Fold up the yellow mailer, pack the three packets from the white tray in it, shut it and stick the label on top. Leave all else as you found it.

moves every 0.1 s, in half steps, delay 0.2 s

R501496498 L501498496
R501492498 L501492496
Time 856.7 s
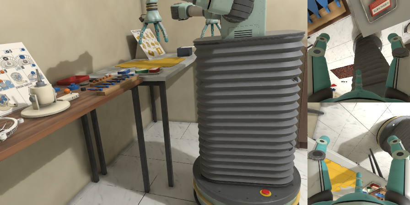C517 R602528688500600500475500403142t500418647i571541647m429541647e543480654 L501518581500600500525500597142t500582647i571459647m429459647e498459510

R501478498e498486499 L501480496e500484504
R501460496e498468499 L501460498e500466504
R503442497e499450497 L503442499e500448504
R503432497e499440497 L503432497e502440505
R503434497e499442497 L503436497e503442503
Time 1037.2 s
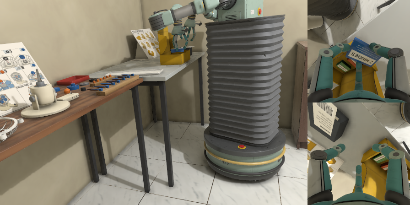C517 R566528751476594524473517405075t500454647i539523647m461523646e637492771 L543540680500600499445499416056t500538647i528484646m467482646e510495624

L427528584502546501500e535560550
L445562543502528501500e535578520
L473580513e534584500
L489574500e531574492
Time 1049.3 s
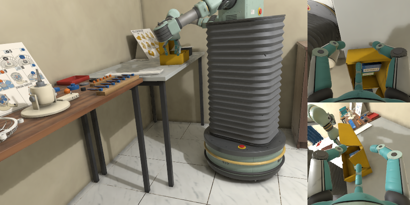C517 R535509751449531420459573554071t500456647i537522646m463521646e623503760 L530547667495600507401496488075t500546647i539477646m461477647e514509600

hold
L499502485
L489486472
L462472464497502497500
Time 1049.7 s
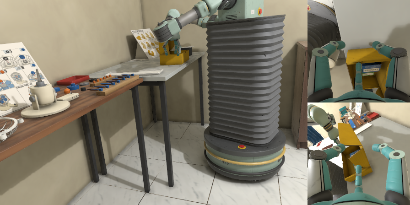C517 R535509751449531420459573554075t500454646i539523646m461522646e623503760 L530547667495600507401496488076t500546647i539477646m459477647e514509599

L432462465506508489500m495497501e504486444
L392458468516514480500m505503499e514504435
L366464475523518474500m509505498e519520451
L353484504528522472500
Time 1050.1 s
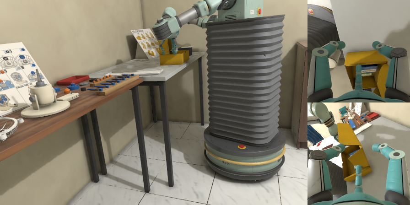C517 R535509751449531420459573554075t500454646i539523646m461522646e623503760 L521542662500600508400501491082t500546647i539477646m452472649e514506591

L355502537532522472500m505503499
L368518561533522474500
L379524571530520477500
L413524589532518478500e504526636
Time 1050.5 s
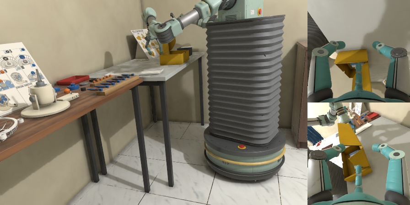C517 R535509751449531420459573554075t500454646i539523646m461522646e623503760 L497541665519595524402518505075t500546647i539477646m460477647e516512594

L459520613534520479500e510522647
L502516640536520477500e519520653
L524514655536520477500e524508657
R499490504512496513500 L536514657536518479500
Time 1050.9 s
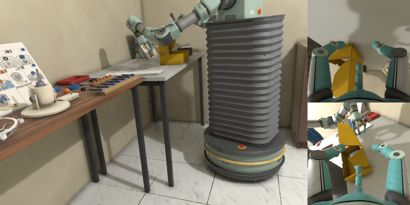C517 R534509751449531420459573554075t500454646i539523646m461522646e623503760 L487545682535586538406529520075t500546647i539477646m460477647e517515615

R487478512533488532500 L543514656533516481500
R476468519552482550500 L555514643525512486500
R469464520563478558500 L564516629
R468466511560478555500 L574520616
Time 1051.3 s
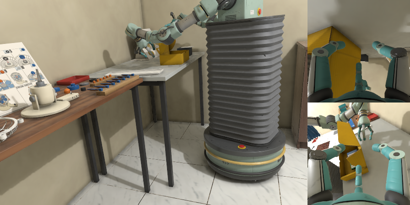C517 R532507753449535422447559561075t500454646i539523646m461523646e621500760 L493548707549572549413536535075t500546647i539477646m460477647e521514637

R470470495552478548500 L576522608
R472478466537478531500 L573520594
R476488435520478514500 L565516576
R476494412510478502500 L555510551
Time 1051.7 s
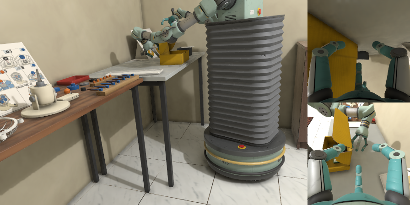C517 R527503753447543427428522566075t500454646i539523646m461523646e615494758 L504551726551571550414536537075t500546647i539477646m460477647e527515650

R476500401504478495500 L547506529
R481498416502482494500 L534502511
R490498447
L511496500
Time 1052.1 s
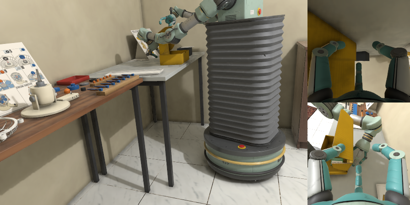C517 R523503739456547423420519557075t500454646i539523646m461523646e609494753 L512553733550571550414535536075t500546647i539478646m460477647e532519653

hold
hold
hold
hold
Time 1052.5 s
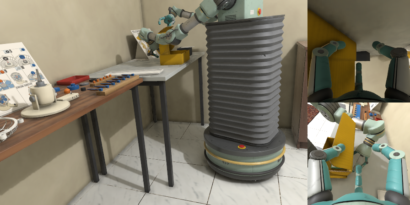C517 R522503736458547422419520555075t500454646i539523646m461523646e608494752 L512554733550571550414535537075t500546647i539478646m460477647e532519653

Li500498501
R504496495
L506494496
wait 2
L503496497
Li500498500
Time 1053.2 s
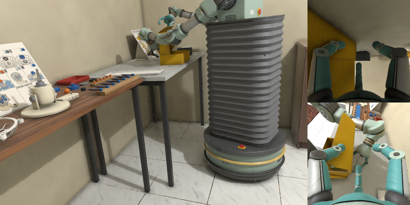C517 R522503736458547422419520555075t500454646i539523646m461523646e608494752 L513553733550571550414535537075t500546647i539477647m460477647e532520652

Li500498499
R506500496498500499500
R515506495497502497500
R524514492
R533516487504496506500 Li501499500
R534514483510490519500
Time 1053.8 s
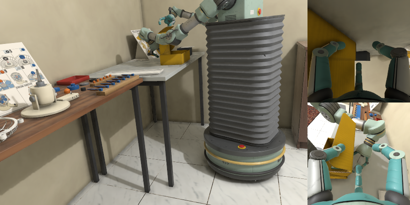C517 R524504736458547422420521556075t500454646i539523646m461523646e610496752 L513553733550571550414535537075t500546647i539477646m460477647e532520652

R531516480516482530500e515546493
R527522480517480534500 Li501499500
R518534486516482530500
R512544490513486522500 Li501499500
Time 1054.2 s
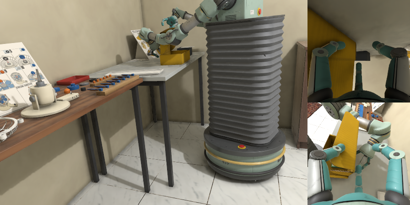C517 R528507733458547422414507551075t500454646i539523646m461523646e614504753 L513553733550571550414535537075t500546647i539477646m460477647e532520652

R514548490508490514500
R524550488508492514500
R542552480512486524500t500500501
R559554469522478538500 Li501500501
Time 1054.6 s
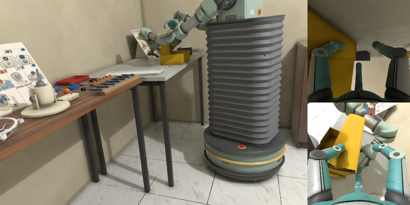C517 R531514731458547422411495545075t500454646i539523646m461523646e616511751 L513553733550571550414535537075t500546647i539477646m460477647e532520652

R568556462529468552500 Li500501500
R570560458533464560500e548590463
R565562458535460565500e542586452
R557562462534462562500
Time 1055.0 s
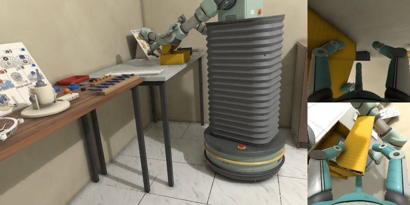C517 R540523726458547422410467529075t500454647i539523646m461523646e625524748 L513553733550571550414535537075t500546647i540477647m460477647e532520653

R538544474525472546500m499499500
R521524484
R507508494t500500499
R501502496m500498501
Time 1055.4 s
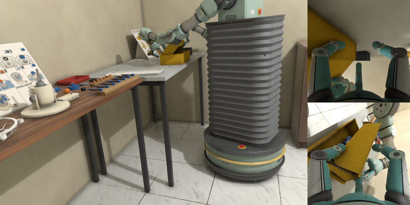C517 R547531722458547422420440507076t500454647i539523646m460524646e630534742 L513553733550571550414535536075t500546647i539477646m460477647e532519653

hold
hold
R508508495503498503500t500501500
R518520486506496511500m500497500
R528530483506498511500
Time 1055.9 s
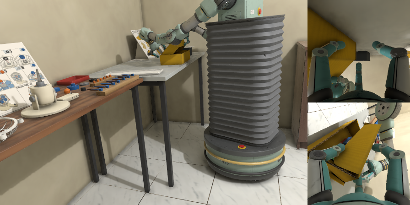C517 R548531721458547422421439506076t500454646i539523646m460524647e630535741 L513553733550571550414535536075t500546647i539477646m460477647e532519653

R532534482502500505500
R528532489490510486500m502495500
R521530495477522464500t500503500m503492500e523512500
R520526503468532445500e525504512
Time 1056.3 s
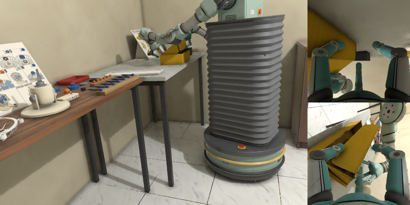C517 R552536719456547424423436506080t500452647i539523646m458528647e635540738 L513553733550571550414535537075t500546647i539477646m460477647e532519653

R526524506464540433500t500504500m504490499e533502519
R526518506469534441500m501491499
R518510503478522462500m498492499
Rt500499500m496494500
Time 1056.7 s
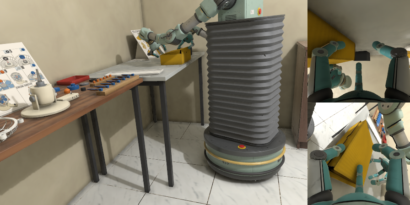C517 R555540720456547424411466530072t500456647i539523646m465522646e641541740 L513553733550571550414535536075t500546647i539477646m460477647e532520653

Rm495496500
Rm494498500
Rm494499501
R503494499m494500501 L500492496
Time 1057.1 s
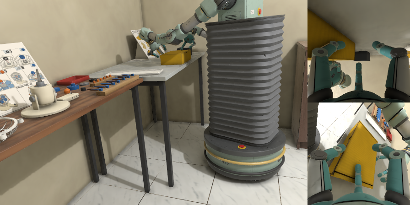C517 R556541720456547423410474535072t500455647i539523646m464518646e642541741 L513553733550571550414535536075t500546647i539477646m460477647e532520653

R503476499m493501501 L487476489
R503452503m493502500 L474456477
R507434515m496503500 L466436459
R514426531m501503500e497458546 L466424442
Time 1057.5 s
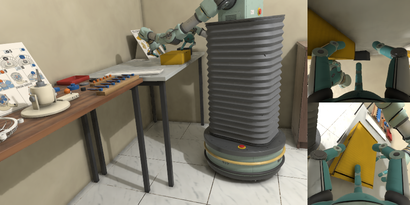C517 R556538720456547423410474535075t500455647i539523646m458519647e642540743 L511551732550571550414535536075t500546647i539477646m460477647e531518652

R524426556m503502500e505448555 L468412421
R529430569e510446557 L470406405
R525450557m502501500 L472402395
L474408400
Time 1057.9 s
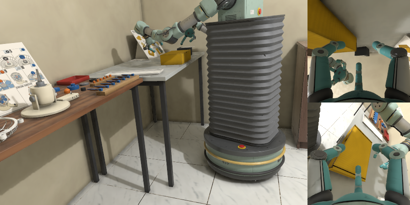C517 R559527728456547423410474535076t500455647i539523646m459522647e643532751 L505538721550571550414535536075t500546647i539477646m460477647e524515643

R505488508 L482432429
L492462460
hold
hold
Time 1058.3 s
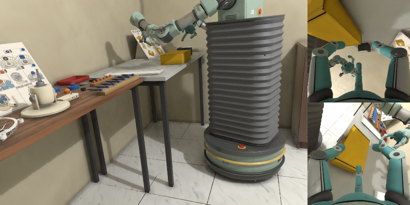C517 R561523732456547423410474535075t500455647i539523646m460523647e644529754 L501526708550571550414535536075t500546647i539477646m461477647e518511632

hold
hold
hold
hold
hold
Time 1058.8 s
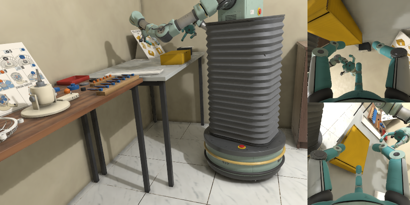C517 R561523732456547423410474535075t500455647i539523646m460523647e644529754 L502526708550571550414535536075t500546647i539477646m461477647e517511631

L500498500
hold
hold
hold
R506498502503502503500t500501500i499500500 L506498496499500504500t500499500i499500500m501500500
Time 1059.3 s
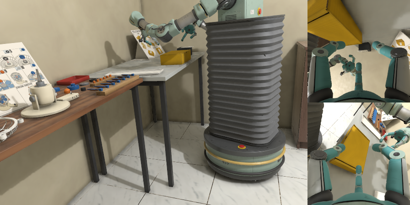C517 R561523732456547423410474535075t500455647i539523646m460523647e644529754 L501526708550571550414535537075t500546647i539477646m461477647e517511632

R523502519521506517500t500509500i492496500m508495500 L516498480488502521500t500491500i492504500m508505500
R545506539541510533500t500512500i490494500m510494500e549532489 L529502464474504539500t500488500i490506500m511506500
R563506554562510545500t500512500i490494500m510494500e565542482 L538502450464506555500t500488500i490506500m511506500
R572506559573508549500t500505500i491495500m510494500 L544504446460508560500t500487500i490506500m511506500
R571508561585504547500t500505500i496497500m505497500 L544504446458508561500t500489500i490506500m510506500
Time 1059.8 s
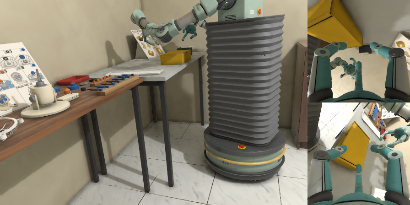C517 R564524736449551431415460534058t500464647i532519647m467519647e651534753 L503527704541580543410527535057t500536647i532481647m468482647e516511627

R568508562591498543500t500501500i499499500m502499500e554540469 L542506445458508561500t500494500i496502500m505503500e470440472
R566510562597494537500t500509498i491495497m509495497e543540465 L542508445458508561500t500497500i496502500m504502500e468422477
R563508558601488532500t500502500i498499500m502499500e533540457 L540510447461508558500t500496499i496502499m504503498e471418487
R562508556604484525500t500507498i491495497m509495497e524540454 L528506459472506541500t500492497i491505497m510506496e482440497
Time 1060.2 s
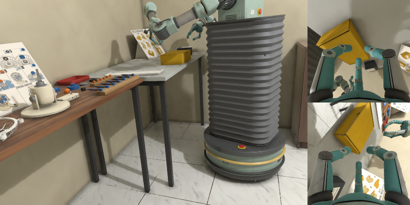C517 R575526747432561459431428508044t500470647i526515647m474515647e661540748 L509528695511597521406503535035t500524647i523487647m478487647e511502621

R561508553606480519500t500498501i502501501m497502501e514542446 Lt500500499i499501500m501500500
R559508553606478513500i503502501m497502501e504544439 Lt500503501m498498501
R556510549607474506500e492546431 L501500496497500501500
R554508548606470502500e482544425
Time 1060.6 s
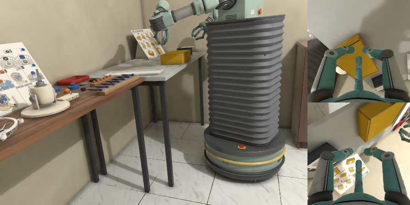C517 R585528757424565490444428459034t500474646i521512645m479512646e665547740 L513530689489599506409488539025t500521645i518490645m483490645e509494620

R553510546606468497500e471544414
R551510545605466495500e461540410
R549510544602466492500e457534411
R548510544599464488500e466526421
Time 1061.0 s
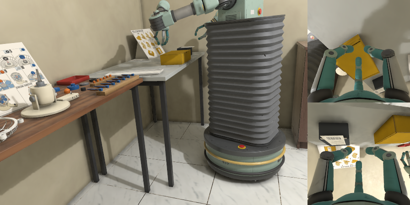C517 R593530766422561516456465417040t500472647i524514646m476514646e662554727 L513530689489599505409488539030t500523647i520489646m481488646e509494620

R548510542597464486500e509522442
R546510541601462483500e545520455
R542512542601462481500e552518458
R527522536601460481500e556516455
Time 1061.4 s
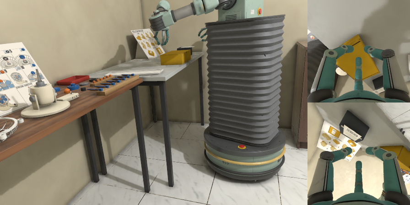C517 R601532774420552531474518405040t500472647i524514646m476514646e662559716 L513530689489599505409488539030t500523647i520489646m481488646e509494620

R507534526599460482500e571514454
R490546515600458480500e600508463
R481550512600458480500e622494482
R481544510588462482500e634478513
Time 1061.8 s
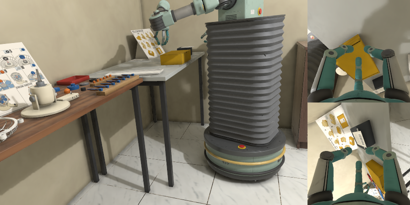C517 R604535780417540539499568426040t500472647i524514646m476514646e674561710 L513530689489599505409488539030t500523647i520489646m481488646e509494620

R484534509567470487500e657450555
R490526505550478491500e666420591
R490522503541480492500e655400610
R492522499537482493500e621396608
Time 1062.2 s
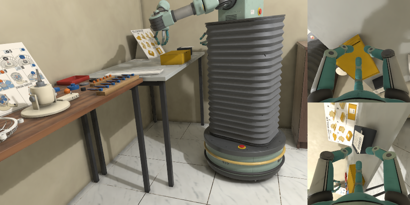C517 R601542782413530538518592466040t500472647i524514646m476514646e698555716 L513530689489599505409488539030t500523647i520489646m481488646e509494620

R493518497532484495500e579412590
R497512497520488497500e543442557
R499504497e516472530
Re504490512
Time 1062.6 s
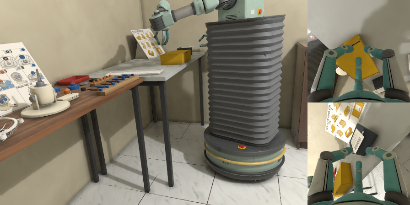C517 R599546782410526536524596488040t500472647i524514646m476514646e715540730 L513530689489599505409488539030t500523647i520489646m481488646e509494620

hold
hold
hold
hold
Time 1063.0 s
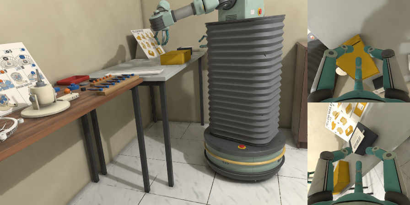C517 R599546782410526534524597491040t500472647i524514646m476514646e716539732 L513530689489599505409488539030t500523647i520489646m481488646e509494620

hold
R499496497
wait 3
R476506508e477500521
R453514516e458500537
R436518523e444500547
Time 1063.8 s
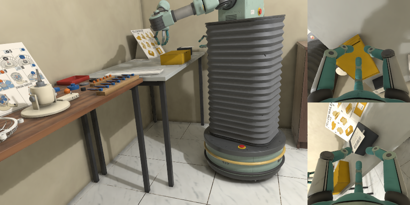C517 R598547782410526534524597491040t500472647i524514646m476514646e715539732 L513530689489599505409488539030t500523647i520489646m481488646e509494620

R436518523e442500546
R446510518e451500539
R460504515t500504500i497498500m503498500e461498530
R473498509t500505500i496498500m504497500e472496524
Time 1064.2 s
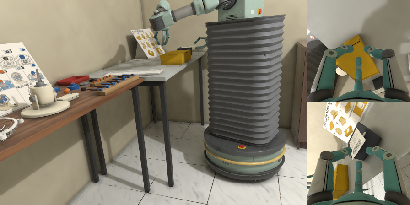C517 R588550786410526534524597491040t500472647i524514646m476514646e706539739 L513530689489599505409488539030t500523647i520489646m481488646e509494620

R483498506t500505500i496498500e480494518
R490498503t500505500i496498500m504498500e489496513
R496498500t500505500i496498500m504498500
Rt500505500i496498500m504498500
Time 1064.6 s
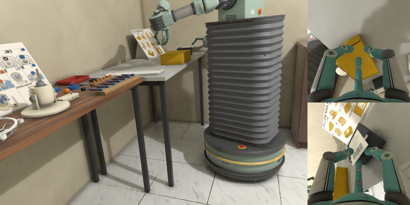C517 R584550788410526534524597491030t500478647i520512646m480511647e703539742 L513530689489599505409488539030t500523647i520489646m481488646e509494620

Rt500505500i496498500m504498500 L501496498
Rt500505500i496497500m504498500
Rt500505500i496497500m504497500
Rt500505500i496497500m504497500
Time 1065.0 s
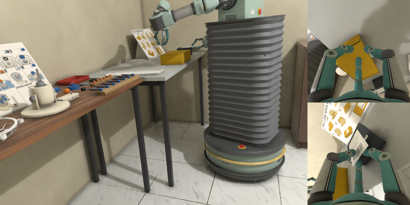C517 R584550788410526534524597490018t500485647i516509646m485509647e703539742 L513530689489599505409488539030t500523647i520489646m481488646e509494620

Rt500505500i496498500m504497500
Rt500505500i496498500m505498500
Rt500505500i496498500m505498500
Rt500500499i496497500m505497500
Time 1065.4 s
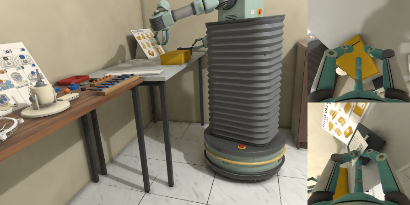C517 R584550788410526534524597491007t500491647i511507647m489506647e703539742 L513530689489599505409488539030t500523647i520489646m481488646e509494620

Ri495497499m505496499
Rt500500499i495496499m506496499
Rt500502499i498499499m503498498
Rt500508497i492495495m510495494
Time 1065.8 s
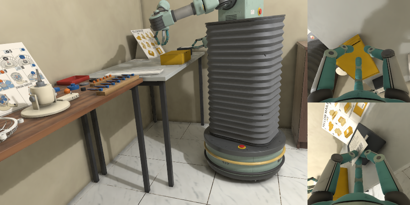C517 R584550788410526534524597491002t500490647i507504647m492504648e703539742 L513530689489599505409488539030t500523647i520489646m481488646e509494620

Rt500514493i485491489m517491488
Rt500517490i481489485m521488484
Ri482489486
hold
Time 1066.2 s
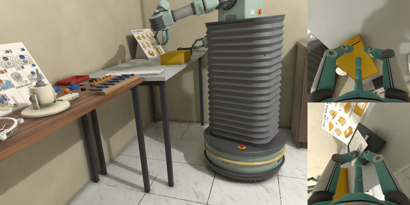C517 R584550788410526534524597491000t500492646i505504645m494503646e703539742 L513530689489599505409488539030t500523647i520489646m481488646e509494620

hold
R501486498498500493500
R501476498496500488500e494476532
R498464499494500483500e493462547
R498462499493500480500e491456552
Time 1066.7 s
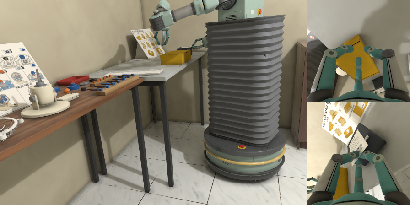C517 R584549788410527534525596490000t500492646i505504645m494503646e703538744 L513530689489599505409488539030t500523647i520489646m481488646e509494620

R496456500493500480500
R493454502493500478500m520489486
R490452503491500477500
R489450502491500477500
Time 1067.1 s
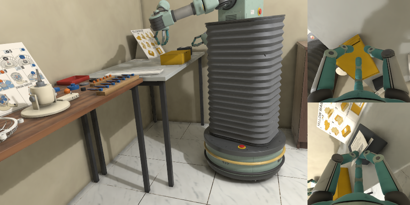C517 R583544788414538533536592486000t500492646i505503645m494503646e701531752 L513530689489599505409488539030t500523647i520489646m481488646e509494620

R488448504493500480500
R486446503
R488442504
R491442501500500500500
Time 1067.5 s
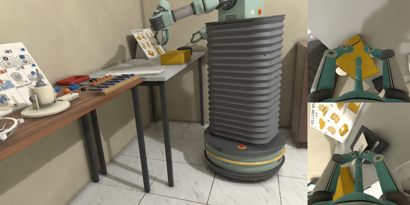C517 R581537789419549531546587483000t500492646i505503645m494503646e696523760 L513530689489599505409488539030t500523647i520489646m481488646e509494620

R507436494507500515500e508494501
R519436488511498528500e535508481
R523450490511498528500
hold
